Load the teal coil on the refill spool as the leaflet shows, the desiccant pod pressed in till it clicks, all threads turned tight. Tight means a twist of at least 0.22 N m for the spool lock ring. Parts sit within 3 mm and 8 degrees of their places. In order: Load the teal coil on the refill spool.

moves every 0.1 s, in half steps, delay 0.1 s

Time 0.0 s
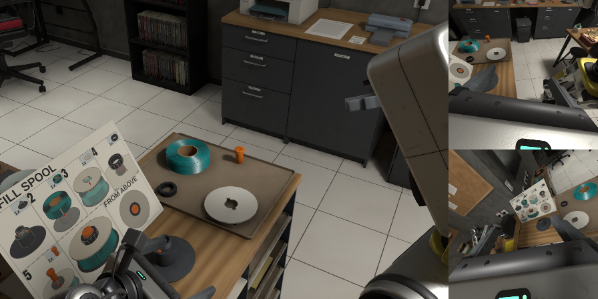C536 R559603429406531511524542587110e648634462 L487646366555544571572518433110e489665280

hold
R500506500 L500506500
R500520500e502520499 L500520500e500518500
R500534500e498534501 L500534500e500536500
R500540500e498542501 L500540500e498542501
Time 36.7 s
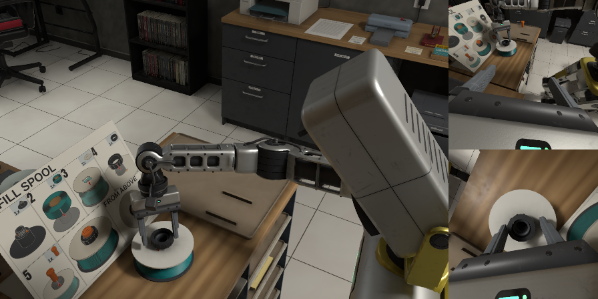C536 R463704433510597478410499457066e530653451 L476656324517544588595518473110e518675248

R503502508520400523500
R502500506515422519500
R499500503508454512460
R498500501502480506460
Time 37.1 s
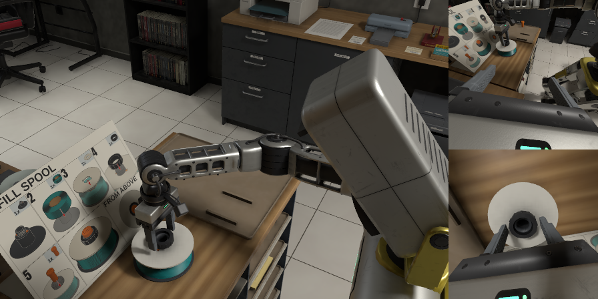C536 R464704435502600499459500409066e532651455 L476655324517544588595518473110e518675248

R500500500499496503490
R500502500500526500490
R500504500500560500490
R500504500498586501500
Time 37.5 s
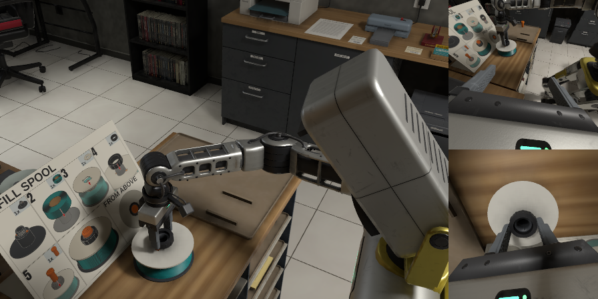C536 R464704435500600501460501408053e532651456 L476655324517544588595518473110e518675248

R500504500498600501500
R500504500498604501500
R500504500498606501500
R500504500498606501500
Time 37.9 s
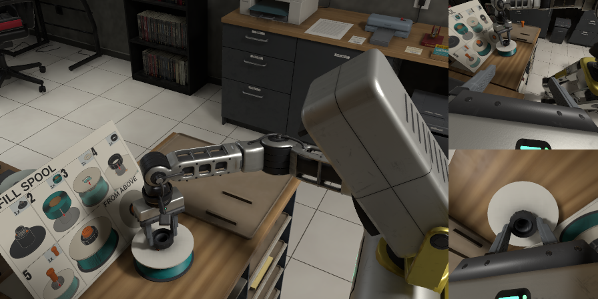C536 R464704435500600500410500456053e532652455 L476656324517544588595518473110e518675248

R500504500500606500500
R500504500501606502500
R500504500501606502500
R498504501501606502500
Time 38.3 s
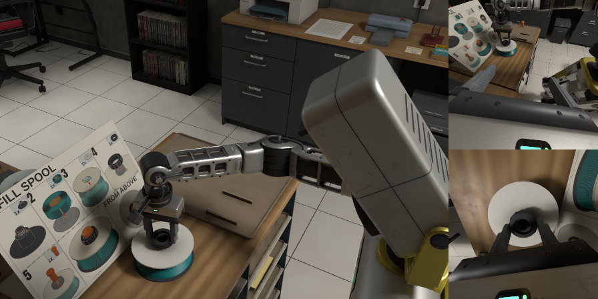C536 R464704435500600500406500533053e532654455 L476656324517544588595518473110e518675248

R498504501501606502500
R500504500501606502500
R500504500501606502500
R500504500500606500500
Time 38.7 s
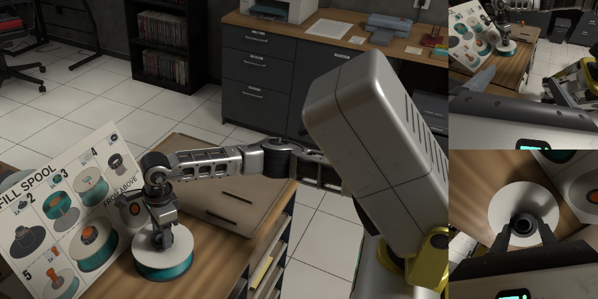C536 R464704435500600500458501591053e533655455 L476655324517544588595518473110e518675248

R498504501502606499500
R498504501502606499500e500516493
R500504500502606499500
R500504500502606499500
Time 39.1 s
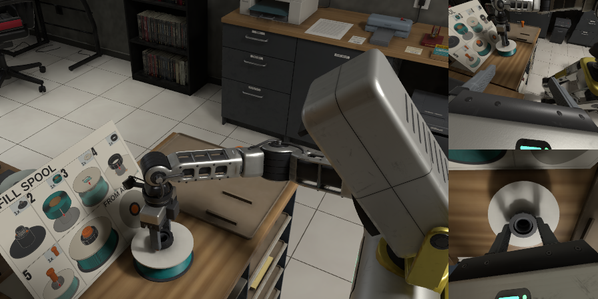C536 R463705435500600499535501594053e533657454 L476656324517544588595518473110e518675248

R500504500502606499500
R500504500502606499500
R500504500500606500500
R500504500500606500500
